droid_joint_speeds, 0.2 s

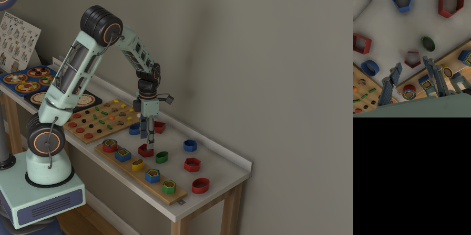R joints 17 25 35 117 -21 44 44, 441 96 64, 0 0 -100, -23 -97 0, 70. Torso joints 366. Base. Camera -331 -1152 968, 52 71 -48, 82 -57 5

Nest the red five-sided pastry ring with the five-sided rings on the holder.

[-0.05, 0.10, -0.07, 0.02, -0.07, -0.13, 0.05, 0.49, 0.000, 0.000, 0.000, 0.00]
